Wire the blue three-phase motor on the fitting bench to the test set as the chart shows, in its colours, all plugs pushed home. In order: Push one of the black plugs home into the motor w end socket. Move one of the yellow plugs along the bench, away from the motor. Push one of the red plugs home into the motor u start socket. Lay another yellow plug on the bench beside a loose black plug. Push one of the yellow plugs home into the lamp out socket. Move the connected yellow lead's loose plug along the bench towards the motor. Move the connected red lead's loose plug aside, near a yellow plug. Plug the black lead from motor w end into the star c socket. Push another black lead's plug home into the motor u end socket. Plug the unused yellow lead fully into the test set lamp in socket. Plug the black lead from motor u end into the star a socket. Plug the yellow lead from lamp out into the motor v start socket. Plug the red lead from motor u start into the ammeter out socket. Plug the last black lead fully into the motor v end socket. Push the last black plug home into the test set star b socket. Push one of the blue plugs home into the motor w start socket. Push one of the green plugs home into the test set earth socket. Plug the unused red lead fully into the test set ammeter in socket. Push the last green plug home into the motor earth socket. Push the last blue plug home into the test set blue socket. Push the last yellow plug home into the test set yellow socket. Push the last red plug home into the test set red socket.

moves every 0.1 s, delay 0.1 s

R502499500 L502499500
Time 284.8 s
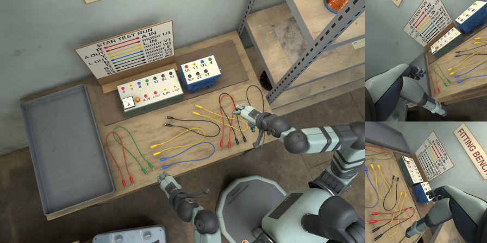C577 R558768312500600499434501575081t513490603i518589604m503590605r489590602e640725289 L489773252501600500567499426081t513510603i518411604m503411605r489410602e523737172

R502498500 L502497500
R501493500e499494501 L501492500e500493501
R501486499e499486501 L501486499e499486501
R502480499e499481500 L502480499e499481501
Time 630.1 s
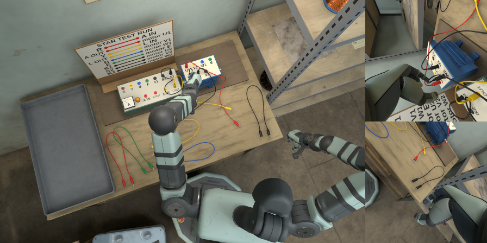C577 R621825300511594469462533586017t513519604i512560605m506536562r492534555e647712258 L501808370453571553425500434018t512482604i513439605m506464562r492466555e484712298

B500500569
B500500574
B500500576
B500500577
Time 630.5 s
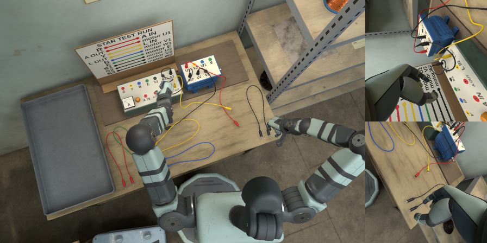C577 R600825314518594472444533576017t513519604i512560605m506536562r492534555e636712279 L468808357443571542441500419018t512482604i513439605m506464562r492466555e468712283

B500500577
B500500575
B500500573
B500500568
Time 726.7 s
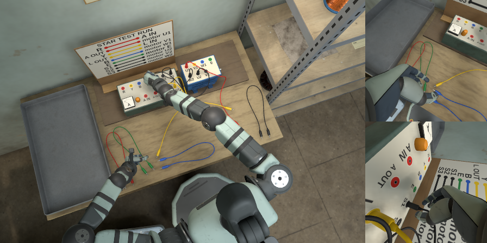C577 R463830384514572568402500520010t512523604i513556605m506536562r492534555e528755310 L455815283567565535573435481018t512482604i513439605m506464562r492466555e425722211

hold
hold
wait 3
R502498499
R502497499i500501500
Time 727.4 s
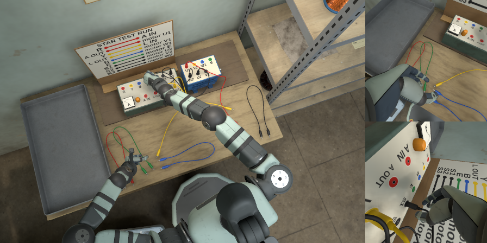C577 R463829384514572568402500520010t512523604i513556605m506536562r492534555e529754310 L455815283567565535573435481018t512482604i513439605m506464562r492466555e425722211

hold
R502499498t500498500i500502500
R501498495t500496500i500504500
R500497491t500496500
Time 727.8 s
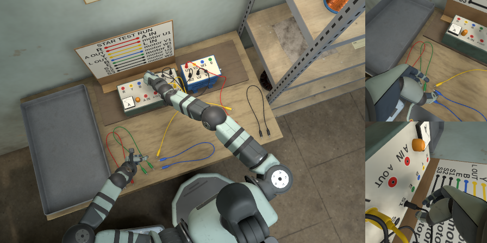C577 R463828383514572568402500520011t512523604i513557605m506536562r492534555e529753310 L455815283567565535573435481018t512482604i513439605m506464562r492466555e425722211

R500496486
R499493482
R498486480
R498480482
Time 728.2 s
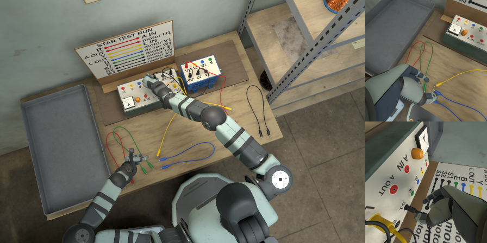C577 R462827378514572568402500520016t512519604i513560605m506536562r492534555e528748309 L455815283567565535573435481018t512482604i513439605m506464562r492466555e425722211

R500485489
hold
hold
hold
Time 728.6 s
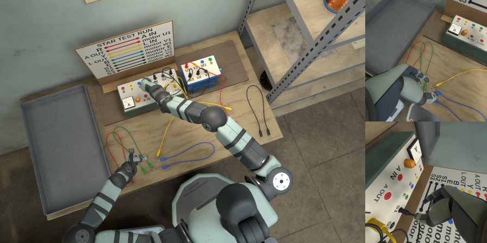C577 R461821373514572568402500520017t512519604i513560605m506536562r492534555e527741307 L455815283567565535573435481018t512482604i513439605m506464562r492466555e425722211

R502499500
R503497499
R507489496
R514482493
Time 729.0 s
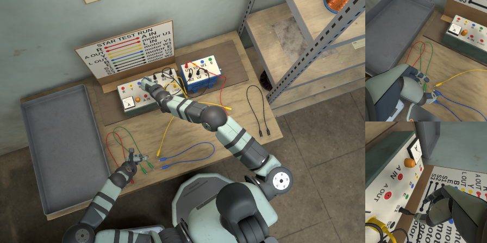C577 R461821373514572568402500520017t512519604i513560605m506536562r492534555e527741307 L455815283567565535573435481018t512482604i513439605m506464562r492466555e425722211

R528481487495503500500
R541484481489505499500
R547490477486506499500e531465508
R549496476486506499500
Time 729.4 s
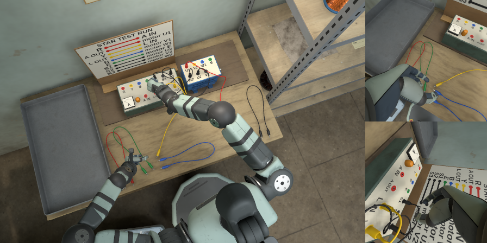C577 R472814368517576562403502523017t512519604i513560605m506536562r492534555e534726307 L455815283567565535573435481018t512482604i513439605m506464562r492466555e425722211

R549499476485506499500
R548501476485506499500
R548503477486507499500
R549505477486507499500
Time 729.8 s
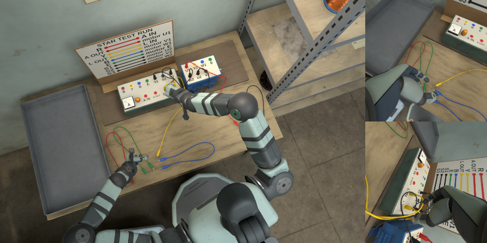C577 R493813357522588543405509531017t512519604i513560605m506536562r492534555e549715310 L455815283567565535573435481018t512482604i513439605m506464562r492466555e425722211

R548505477486506499500
R548505476485506499500
R548507477485506499500e539497507
R548508477486506499500e539500507
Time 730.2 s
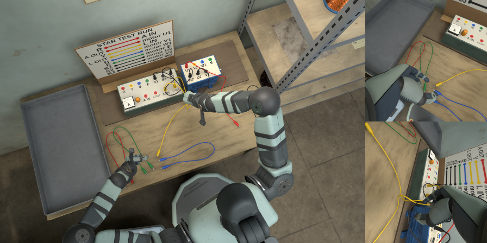C577 R514816346526594521409517537017t512519604i513560605m506536562r492534555e565709312 L455815283567565535573435481018t512482604i513439605m506464562r492466555e425722211

R547508477486506499500e538501505
R546508478486506499500e537502503
R542510479488505499500e534505502
R538510481489505498500e530507502
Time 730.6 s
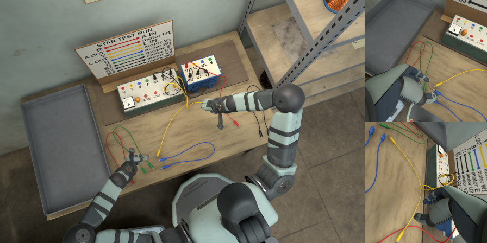C577 R534820335528596499412526541017t512519604i513560605m506536562r492534555e583709314 L455815283567565535573435481018t512482604i513439605m506464562r492466555e425722211

R528510486492504499500e520508503
R518510491494502499500e512507504
R509506495e504505503
hold
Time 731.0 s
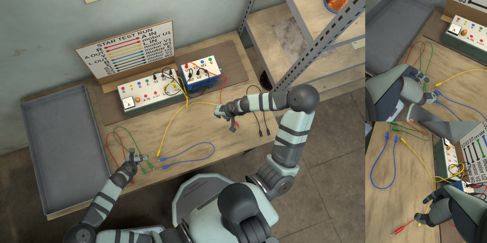C577 R547824329529594485415533541017t512519604i513560605m506536562r492534555e593712315 L456815283567565535573435481018t512482604i513439605m506464562r492466555e425722211

hold
hold
hold
hold
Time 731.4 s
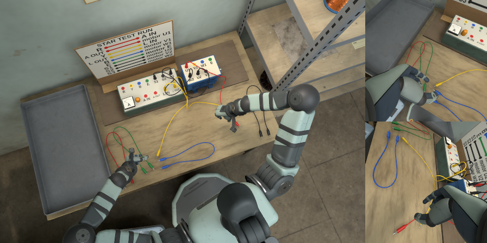C577 R548825328530594484415534541017t512519604i513560605m506536562r492534555e593712315 L455815283567565535573435481018t512482604i513439605m506464562r492466555e425722211

R500500500
R499500500
hold
hold
hold
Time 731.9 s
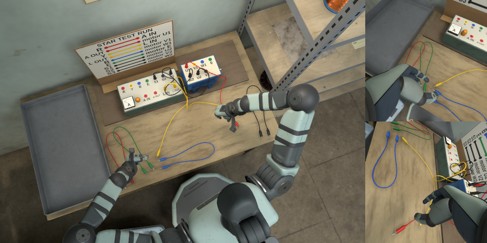C577 R547825329530594484415534541017t512519604i513560605m506536562r492534555e593712315 L455815283567565535573435481018t512482604i513439605m506464562r492466555e425722211

B500500497
B500500486
B500500472
B500500458
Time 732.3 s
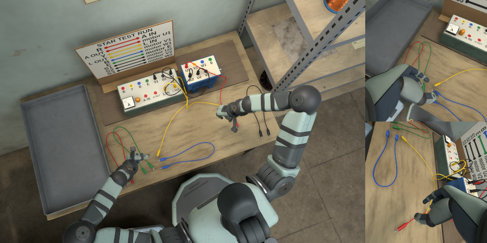C577 R550825328529594483417534544017t512519604i513560605m506536562r492534555e595712315 L457815285568565533573435479018t512482604i513439605m506464562r492466555e425722213

B500500446
B500500436
B500500431
B500500429
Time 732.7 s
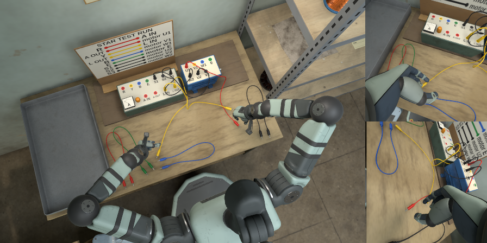C577 R570825326526594478425534557017t512519604i513560605m506536562r492534555e610712305 L471815299573565521568435466018t512482604i513439605m506464562r492466555e426722232

B500500430
B500500434
B500500443
B500500451
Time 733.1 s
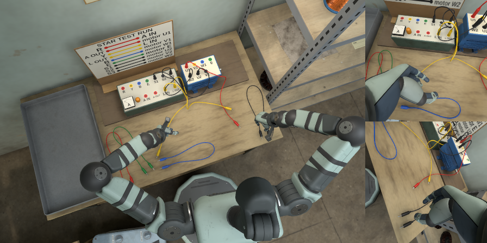C577 R593825318521594474439534572017t512519604i513560605m506536562r492534555e628712290 L490815313575565505560435453018t512482604i513439605m506464562r492466555e433722256

B500500464
B500500479
hold
hold
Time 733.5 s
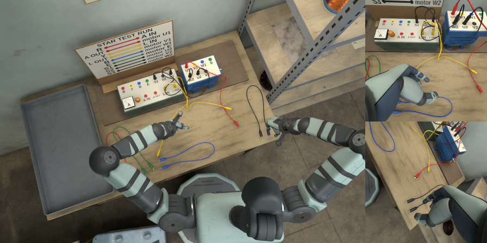C577 R603825313518594472446533577017t512519604i513560605m506536562r492534555e636712280 L500815317576565498555435448018t512482604i513439605m506464562r492466555e438722269

L506498504503503500500 B500500500
L515496510506507500500
L525498517508511499500
L532503521510513499500
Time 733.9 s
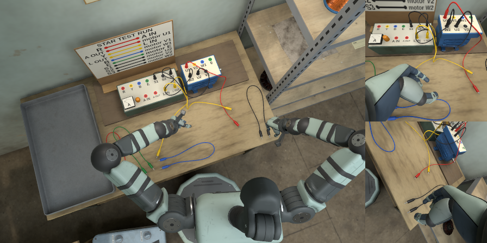C577 R602825313518594472446534577017t512519604i513560605m506536562r492534555e636712279 L504814321576565497551438440018t512482604i513439605m506464562r492466555e440722271

L534506524512514499500
L533509524512514499500
L532511522512514498500
L532513522512515498500
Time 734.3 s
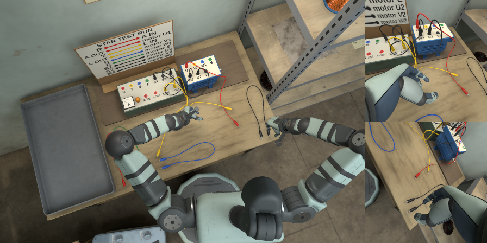C577 R602825313518594472446534577017t512519604i513560605m506536562r492534555e636712279 L519818331575566491535449421018t512482604i513439605m506464562r492466555e449726281

L531515522512515499500
L530518521512514499500
L529520520513514499500
L528522520513514499500
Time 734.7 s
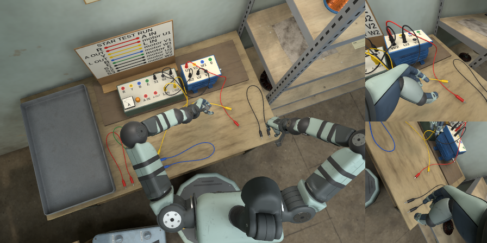C577 R602825313518594472446534577017t512519604i513560605m506536562r492534555e636712279 L532825341573566486515464408018t512482604i513439605m506464562r492466555e458736291

L526524518512514498500
L524526517512514498500
L521530516512514499500
L519532514512514499500
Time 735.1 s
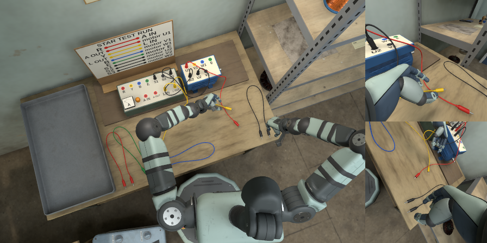C577 R603825313518594472446534577017t512519604i513560605m506536562r492534555e636712279 L544837350571568482493482402018t512482604i513439605m506464562r492466555e469750298

L515532510511513499500
L510530506510511499500
L505525503507508499500
L501518500505505500500
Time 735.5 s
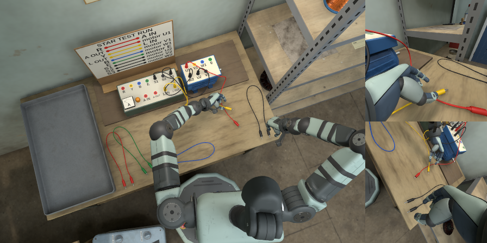C577 R603825313518594472446534577017t512519604i513560605m506536562r492534555e636712279 L550851354568570479474497404018t512482604i513439605m506464562r492466555e478768300

L499509499503502500500
hold
hold
hold
hold
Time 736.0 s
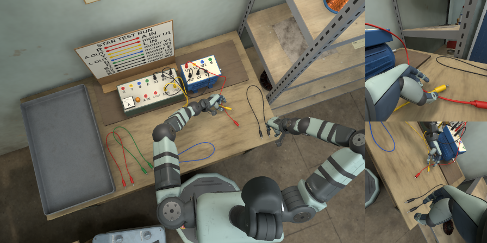C577 R603825313518594472446534577017t512519604i513560605m506536562r492534555e636712279 L550854354568571479471500404018t512482604i513439605m506464562r492466555e481774299

hold
hold
L498499499
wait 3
L505499498
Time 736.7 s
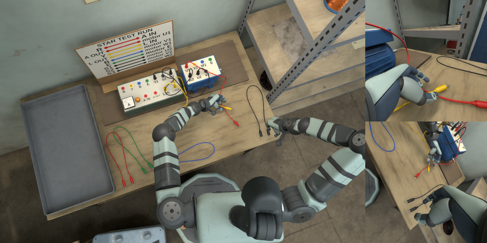C577 R603825313518594472446534577017t512519604i513560605m506536562r492534555e636712279 L550854354568571480471500404018t512482604i513439605m506464562r492466555e481774299

L510499497
L512502496500499500500
L511505496
L507507497500499500500
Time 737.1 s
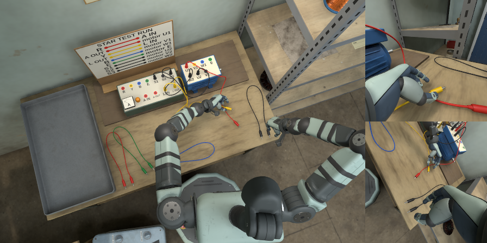C577 R603825313518594472446534577017t512519604i513560605m506536562r492534555e636712279 L554855354568571480472500404018t512482604i513439605m506464562r492466555e483774299

L502509499
L500506502
L501501504
L501498505
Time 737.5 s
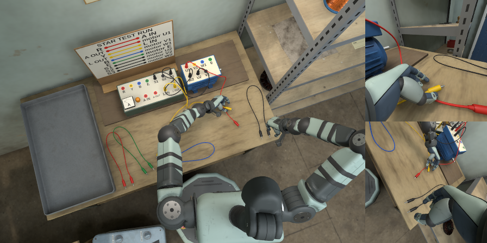C577 R603825313518594472446534577017t512519604i513560605m506536562r492534555e636712279 L556859354568571480472500404018t512482604i513439605m506464562r492466555e486778298

L501499505
L501499505
L501498504
L500494501
